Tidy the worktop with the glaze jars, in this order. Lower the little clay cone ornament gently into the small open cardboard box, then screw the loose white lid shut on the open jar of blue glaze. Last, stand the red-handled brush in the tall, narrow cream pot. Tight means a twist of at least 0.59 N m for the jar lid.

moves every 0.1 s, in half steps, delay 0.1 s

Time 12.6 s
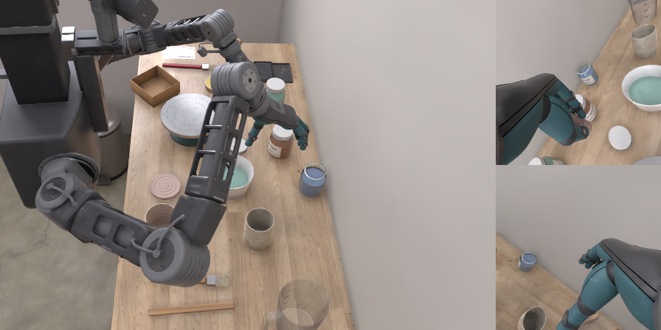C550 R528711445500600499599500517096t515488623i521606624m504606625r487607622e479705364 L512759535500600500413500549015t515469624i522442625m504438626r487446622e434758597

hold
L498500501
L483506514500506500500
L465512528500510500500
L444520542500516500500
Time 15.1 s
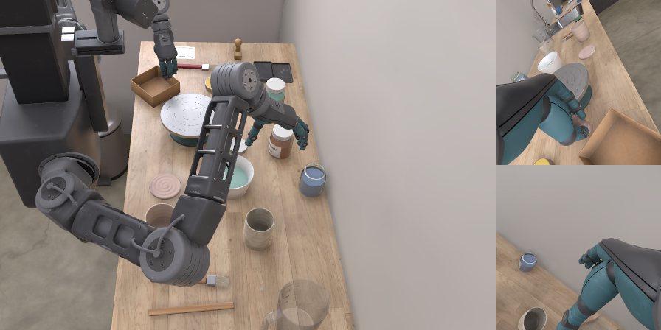C550 R528711445500600499599500517096t515488623i521606624m504606625r487607622e479705364 L442784588500600499467501594014t515469624i521442626m504439625r487446622e358699599

L450518538501516502500
L468510524501510502500
L486504512t500490497i500504498m501506497
L496502505500502500500t500492498i500503499m501505498
hold
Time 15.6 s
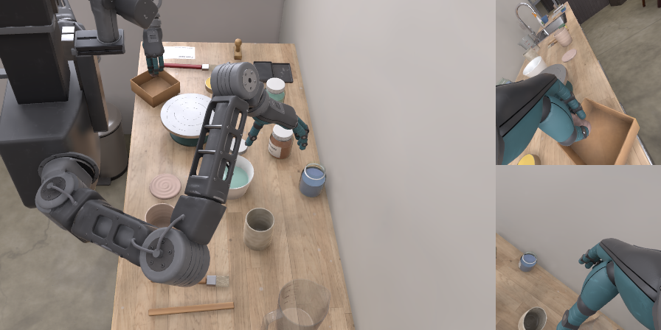C550 R528711445500600499599500517096t515488623i521606624m504606625r487607622e479705364 L434787594500600500475500597014t515469624i521442625m504439625r487446622e356699598

Lt500491498
L503504501e506494501
L507520510
L508534516
L506544513
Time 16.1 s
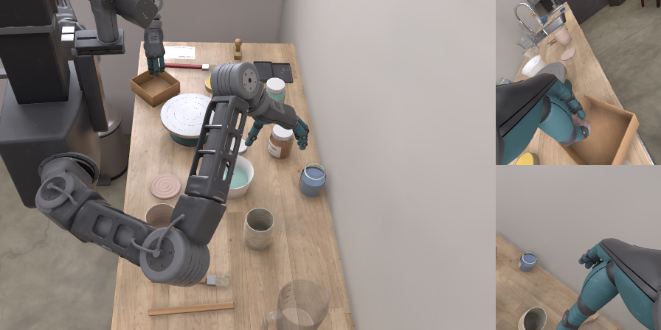C550 R528711445500600499599500517096t515488623i521606624m504606625r487607622e479705364 L435791596500600500475500597015t515469624i521442626m505438625r487446622e359700600

L503548508
L502550503
L501544502
L500534500
L500522500
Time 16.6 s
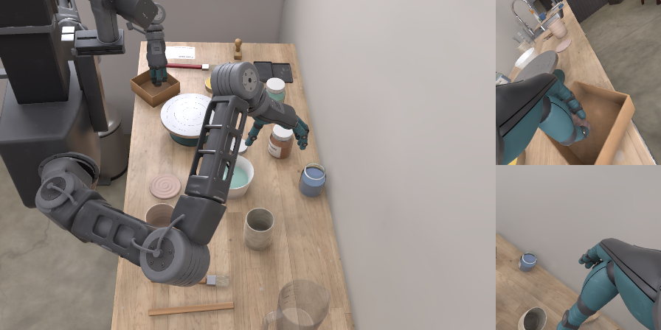C550 R528711445500600499599500517096t515488623i521606624m504606625r487607622e479705364 L436803597500600500475500597015t515469624i521442626m505438625r487446622e363705603

L500514500
L500510500
L500508500
L500508500
hold
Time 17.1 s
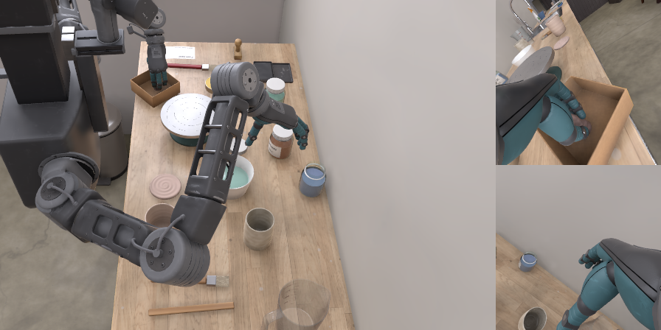C550 R528711445500600499599500517096t515488623i521606624m504606625r487607622e479705364 L436805597500600500475500597015t515469624i521442626m505438625r487446622e364706604

Lt501489497i500505499
Lt501488496i500505498m500507497
Lt501487496i499506498
Lt501491498i499504499m500505498
Lt500498500i500501500m500501500
Lt500502500i500498500m500498500r500498500
Lt500504500i500496500m500496500r500496500
Lt500506500i500491500m501493500r500491500
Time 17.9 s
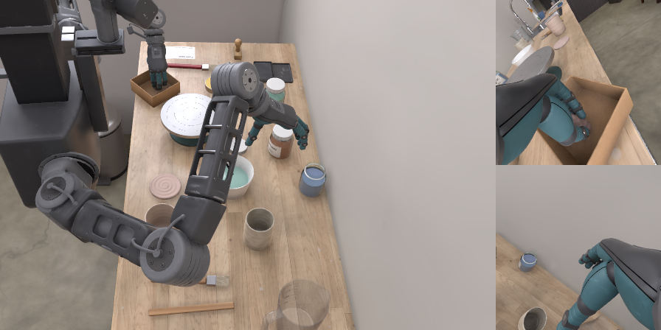C550 R528711445500600499599500517096t515488623i521606624m504606625r487607622e479705364 L436806597500600500475500597017t515471624i521441626m504437625r487445622e364706604

Lt500515500i500480500m500485500r500483500
Lt500510500i500485500m500489500
Lr500489500
Lr500493500
hold
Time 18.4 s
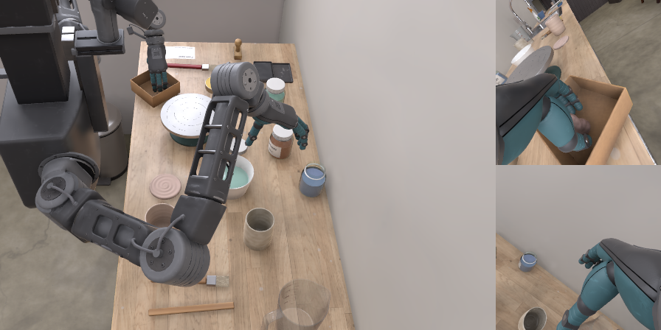C550 R528711445500600499599500517096t515488623i521606624m504606625r487607622e479705364 L436806597500600500475500597046t515483624i521423626m504423625r487426622e364706604

L500494500
L500478500
L500462500
L500452500
L500444500
